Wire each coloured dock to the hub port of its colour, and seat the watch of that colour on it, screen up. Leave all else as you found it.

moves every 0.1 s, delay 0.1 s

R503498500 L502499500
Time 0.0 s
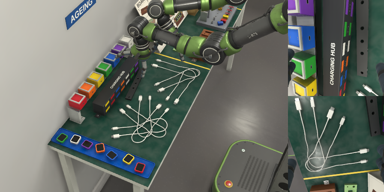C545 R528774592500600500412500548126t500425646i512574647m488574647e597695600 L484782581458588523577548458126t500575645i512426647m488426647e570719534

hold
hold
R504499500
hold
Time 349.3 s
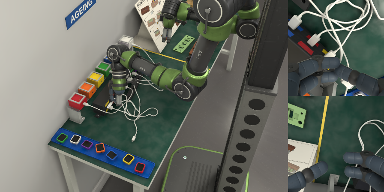C545 R528778626492600501488500401022t500480630i512519631m488519631e613727584 L468794531478597506534513407000t500507630i512497631m488496631e544730493

L508518464503475500500
L506522466502476498500
L503525470501478495500
L501527474501480493500
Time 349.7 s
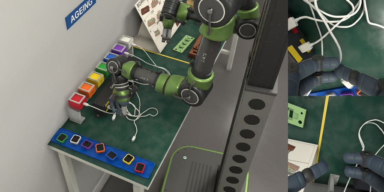C545 R528778626492600501488500401022t500480630i512519631m488519631e612727584 L470802518479598502561515422000t500507630i512497631m488497631e547731490

L499527479501482490500
L499527482501484489500
L499525486501487488500
L499522490500490489500
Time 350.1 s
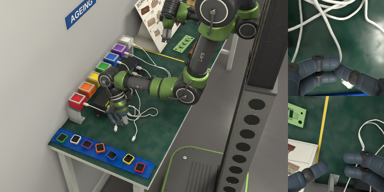C545 R528778626492600501488500401022t500480630i512519631m488519631e613727584 L470810513489599500574508433000t500507630i512497631m488497631e539730492

L499519493500493490500
L500516495500495492500
L500510497t500498497i500500498m500500498
L501505499t500507499i500491500m500491499
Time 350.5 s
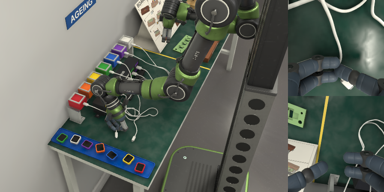C545 R528778626492600501488500401022t500480630i512519631m488519631e613727584 L470816511499600500579501439000t500507630i512497631m488496631e531728494

Lt500513500i500486500m500486500
Lt500514501i500485501m500485501
hold
Lt500504500i500495500m500495500
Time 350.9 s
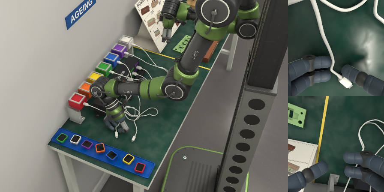C545 R528778626492600501488500401022t500480630i512519631m488519631e613726584 L470816511500600500579500439020t500520630i512482631m488482631e531728494

hold
hold
hold
hold
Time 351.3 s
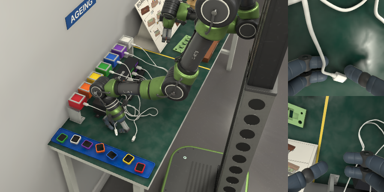C545 R528778626492600501488500401022t500480630i512519631m488519631e613727584 L470816511500600500579500439023t500521630i512481631m488481631e531728494

hold
hold
L500499499500496499500t500505500i500495500m500495500
L499500500501492499500t500510500i500490500m500490500
